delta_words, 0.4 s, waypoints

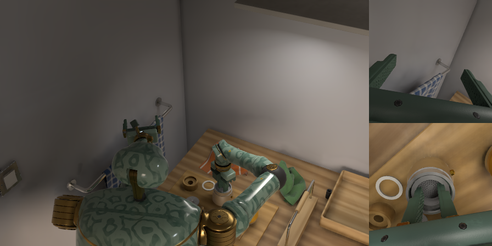R 104 1462 1368, 1 100 -1, 57 -1 -82, 24. L -214 1114 1403, -12 7 99, 99 -2 12, 110. Base. Camera 1546, -3 63 78, 100 4 0

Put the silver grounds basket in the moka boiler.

R down 10 away 1 tipaway 0 open 4 L right 0 B500500500
